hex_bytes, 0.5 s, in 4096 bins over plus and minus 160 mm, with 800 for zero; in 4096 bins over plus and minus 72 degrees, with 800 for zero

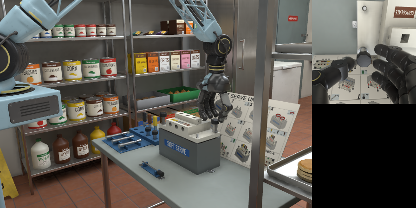R 229 310 1062, 0 100 6, -55 -5 84, 34, tips 0 -30 175, 30 27 178, 0 27 178, -30 27 178. Base. Camera 527, -1 23 97, 100 3 0

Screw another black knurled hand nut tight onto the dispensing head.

8027F48607C8854201C738008008008008008008007EF803800800800800800800
